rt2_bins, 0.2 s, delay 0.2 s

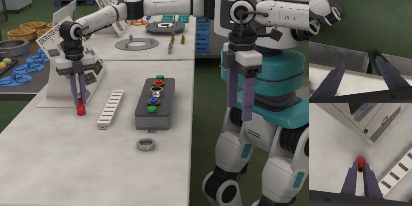R 598 -342 51, 0 0 -100, -98 18 0, 15. L 401 250 173, 1 0 -100, 35 94 0, 80. Base. Camera 1121 940 633, -50 -76 -41, -82 57 -4

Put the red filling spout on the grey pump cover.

0 126 129 136 128 128 128 239 128 128 128 128 128 128 96 128 128 128
